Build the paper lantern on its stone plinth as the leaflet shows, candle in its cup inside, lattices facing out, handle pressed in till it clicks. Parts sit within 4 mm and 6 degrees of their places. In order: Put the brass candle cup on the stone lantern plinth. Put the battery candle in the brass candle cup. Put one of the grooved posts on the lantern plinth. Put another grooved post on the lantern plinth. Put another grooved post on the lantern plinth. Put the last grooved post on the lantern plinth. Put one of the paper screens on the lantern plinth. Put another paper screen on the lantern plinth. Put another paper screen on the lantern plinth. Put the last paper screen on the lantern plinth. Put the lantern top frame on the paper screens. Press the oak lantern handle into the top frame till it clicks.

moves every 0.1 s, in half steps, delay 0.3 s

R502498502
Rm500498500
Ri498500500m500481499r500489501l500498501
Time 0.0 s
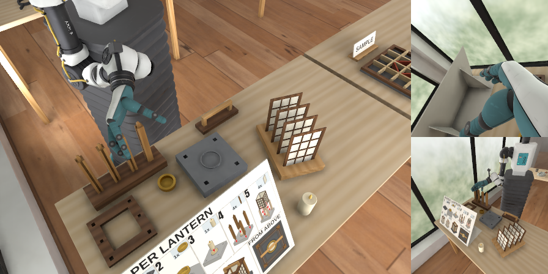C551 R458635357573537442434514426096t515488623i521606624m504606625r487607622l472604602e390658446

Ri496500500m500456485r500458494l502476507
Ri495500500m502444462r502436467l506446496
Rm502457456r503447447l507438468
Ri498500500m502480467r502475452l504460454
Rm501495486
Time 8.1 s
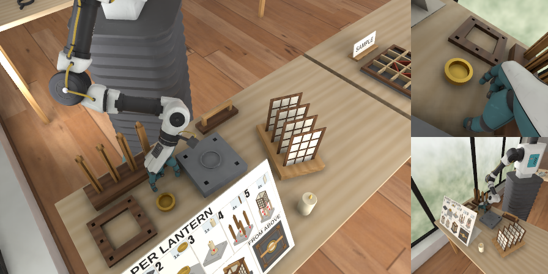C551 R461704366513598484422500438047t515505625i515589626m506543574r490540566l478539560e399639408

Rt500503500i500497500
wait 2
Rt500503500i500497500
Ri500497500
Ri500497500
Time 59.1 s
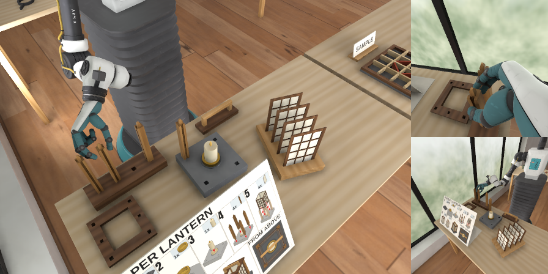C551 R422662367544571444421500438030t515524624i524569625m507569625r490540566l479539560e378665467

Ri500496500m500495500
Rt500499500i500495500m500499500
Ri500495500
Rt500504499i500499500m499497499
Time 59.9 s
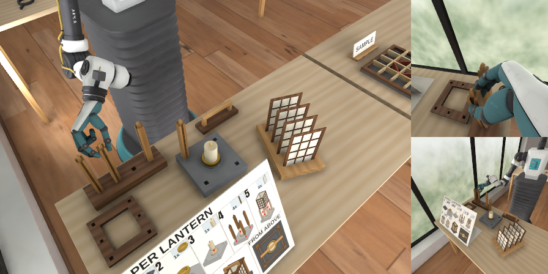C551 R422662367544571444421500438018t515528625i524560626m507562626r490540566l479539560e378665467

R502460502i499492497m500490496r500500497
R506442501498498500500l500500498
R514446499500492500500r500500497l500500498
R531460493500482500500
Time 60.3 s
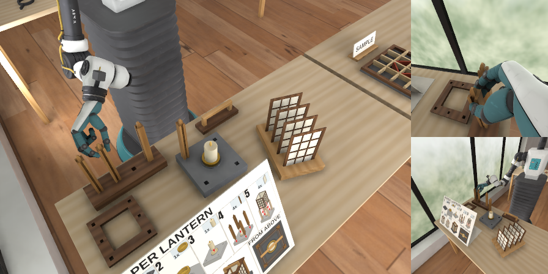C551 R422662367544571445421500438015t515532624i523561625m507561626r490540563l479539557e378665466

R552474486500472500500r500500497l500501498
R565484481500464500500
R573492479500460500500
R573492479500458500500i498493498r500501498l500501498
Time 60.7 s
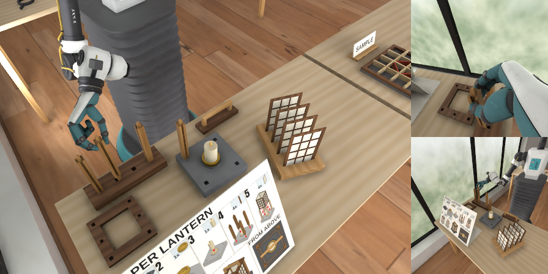C551 R424653366547571447425500434014t515532624i524561625m507561626r490540560l479539554e380663462

R576492481500456500500
R576490481500456500500
R576490481500456500500r499502499l500501499
R578492481500458498500
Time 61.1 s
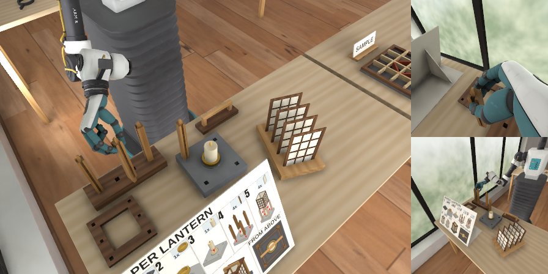C551 R438651362558571460444500417014t515532624i524561625m507561626r491540558l479540552e385661458

R576494483500458498500
R576496483500458500500
R574498483498458500500
R575500485498458498500
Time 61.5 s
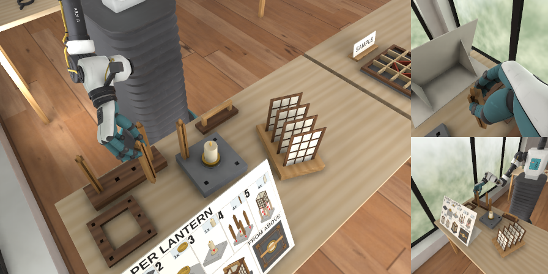C551 R453650358567571479470500405014t515532624i523561625m507561626r490542556l478542551e391658452

R570502491500458498500
R567498495500456500500
R564496500500456500500
R561494507500458500500
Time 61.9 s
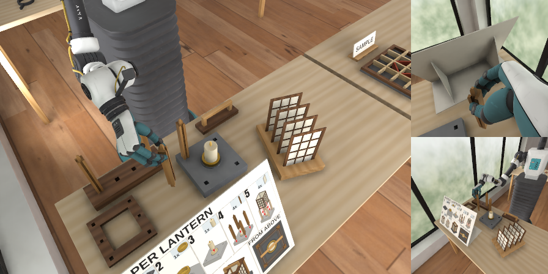C551 R468650355571571498498500400014t515532624i523561625m507561626r490542556l478542551e399652445

R556494514500458500500
R553494519500458500500
R550496520500462500500
R541500517500468500500
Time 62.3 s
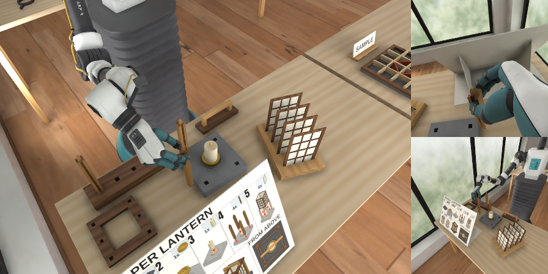C551 R481651355568571519527500404014t515532624i523561625m507561626r490542556l478542551e407643439

R528508516500476500500
R517510513500484498500
hold
hold
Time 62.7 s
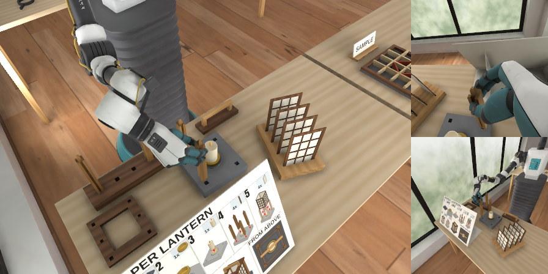C551 R490651358561571536551500414014t515532624i523561625m507561626r490542556l478542551e415634434

hold
hold
hold
R499500504497502503500
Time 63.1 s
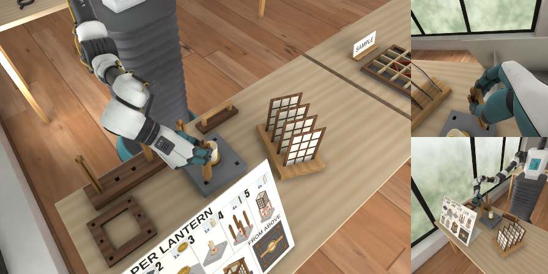C551 R493653360559570541557500418014t515532624i523561625m507561626r490542556l478542551e416631433

R497504507493502504500
R497508507
R497508505
R499508504
R499510504
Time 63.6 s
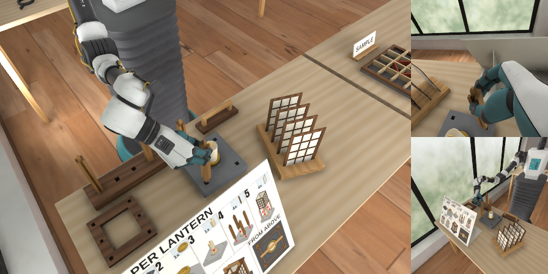C551 R492653360558572539556499417014t515532624i523561625m507561626r490542556l478542551e416632434

R501510504
R500510502
R500508502
R498506502
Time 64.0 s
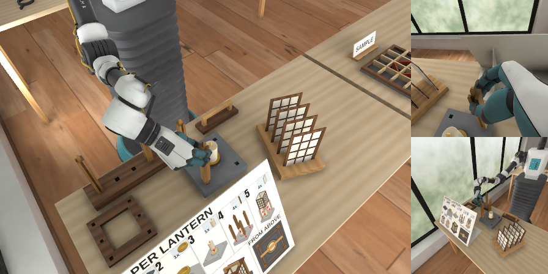C551 R492656360558572538556498417014t515532624i523561625m507561626r490542556l478542551e416634434

R499508504t501516495m499489495r500501500
R499510504
R501510504
R501508504
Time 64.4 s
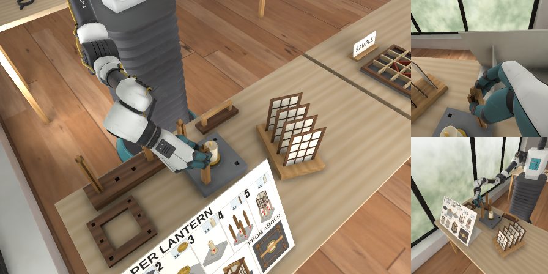C551 R492658360558572538556498417014t515532624i523561625m507561626r490542556l478542551e416634434

R501504504
hold
hold
R498498502t500511497i500495499m499493497
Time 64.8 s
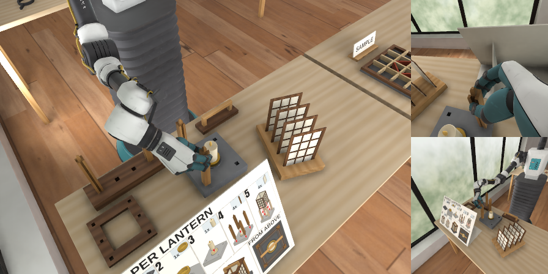C551 R492661360558572538556498417014t515532624i523561625m507561625r490543556l478542551e416634435

Rt500503499i500499499m500498499
Rt500499500i500501500m500501500
Rt500497500i499504500m500503500
Rt500495500i500505500m500507500
Rt499492500i500508500m500509500r500500503l500499501
Rt499495500i500505500m500507500r500499504l501498505
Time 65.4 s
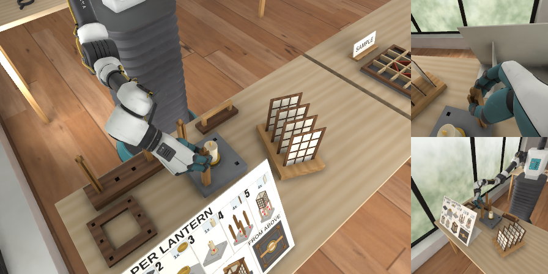C551 R492661360558572538556498417017t516530624i524562625m507562626r490543556l478542551e416634435

Ri500503500m500503500r500498507l500498504
R497490503l501499506
R484474493m500499500r500500503l500499504
R468458485r500500502l501499504
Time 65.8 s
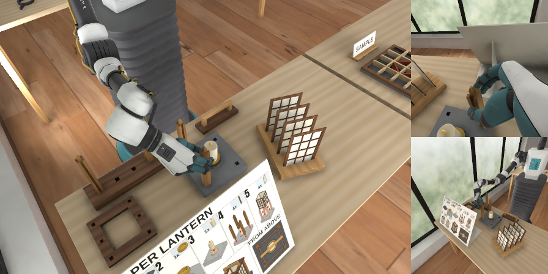C551 R492662360558572538556498417032t515523624i523570625m507571626r490542559l478540553e416634435

R453450482r500500502l500500502
R438458489r500499503
R417476506500498502500r500499501l500500501
R399492525500496502500r500499501
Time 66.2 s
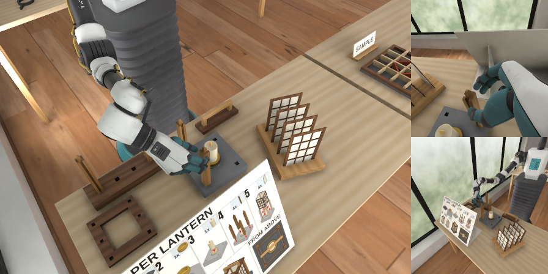C551 R488657358558572538556498417032t515523624i523570625m507570626r490541564l479539558e414633433

R386498538499496504500
R383494545497496505500
R383490547494498510500
R386488550492500512500
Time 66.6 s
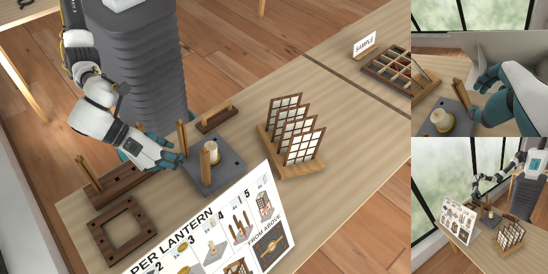C551 R471653359557573538557499418032t515523624i523570625m507570626r490540566l478539560e401637432

R403486561493496514500
R424488572494492512500
R458496567496492509500
R481506551497494505500
